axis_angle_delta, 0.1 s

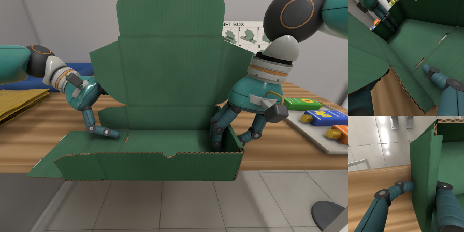R 454 -128 22, 0 17 -99, 3 99 17, 3, tips 0 9 133, 12 29 150, -12 30 149. L 527 121 41, -18 -81 -55, -63 53 -57, 69, tips 0 43 143, 12 -43 145, -12 -43 145. Base. Head 0 30. Camera 198 -1 241, 87 0 -50, 0 -100 0

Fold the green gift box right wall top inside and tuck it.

right position: 0.1 0.3 0.1; rotation: -1.00 0.05 -0.05 10.5; gripper: 0.0; thumb: 0.0 1.3 -1.2; index: 0.0 -1.4 -0.2; middle: 0.0 -1.1 -0.2
left position: -0.1 0.2 -0.8; rotation: 0.46 -0.84 -0.30 0.6; gripper: 8.2; thumb: 0.0 1.4 0.0; index: 0.0 0.2 0.0; middle: 0.0 0.0 0.0
base: 0.0 0.0 0.0
